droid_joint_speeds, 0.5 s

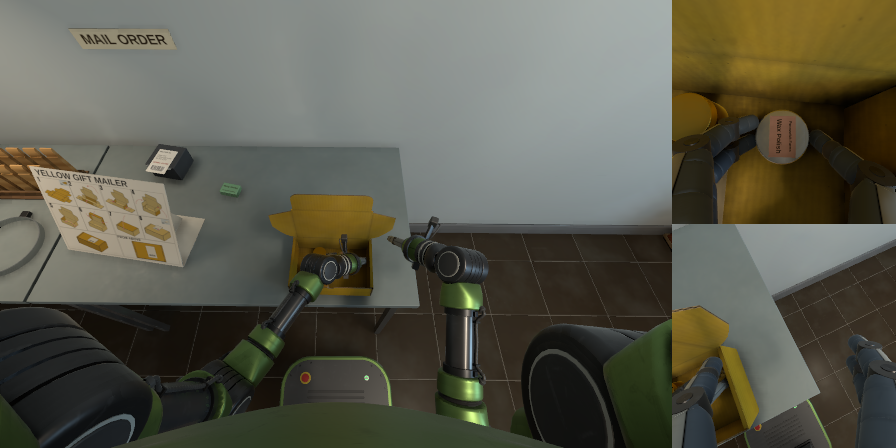R joints 6 -22 131 32 -72 95, 441 -224 198, 47 -20 -86, -37 -93 2, 126, tips 0 -75 145, 12 74 147, -12 74 147. L joints -32 -5 87 32 -43 93, 482 -32 26, 50 -1 -87, -3 -100 0, 53, tips 0 35 145, 12 -34 146, -12 -36 147. Torso joints 715. Base. Head 0 60. Camera 98 -1 924, 50 0 -87, 0 -100 0

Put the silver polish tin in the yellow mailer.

[0.00, 0.00, 0.00, 0.00, 0.00, 0.00, 0.00, 0.000, 0.000, 0.000, 0.000, 0.000, 0.000, 0.000, 0.000, 0.000, 0.00, 0.00, 0.00, 0.00, 0.00, 0.00, 0.51, 0.000, 0.003, 0.000, 0.000, -0.004, 0.000, 0.000, -0.004, 0.000, 0.000, 0.000, 0.000, 0.000, 0.00, 0.00]
